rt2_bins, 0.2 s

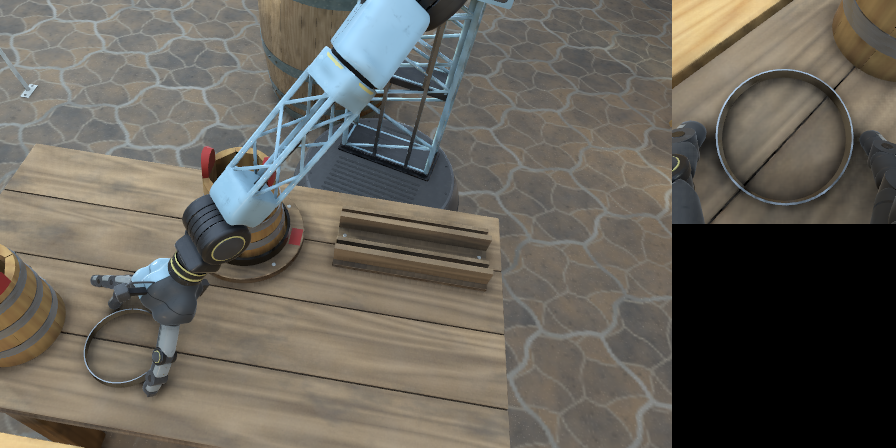R 999 -158 782, 53 -38 -76, -57 -82 1, 152, tips 0 -90 176, 30 125 157, 0 88 178, -30 125 157. Base. Camera 1201 246 1630, -56 -18 -81, -39 92 7

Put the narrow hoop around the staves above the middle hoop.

0 128 128 127 128 128 128 0 128 128 128 128 128 128 128 128 128 128 128 128 128 128 128
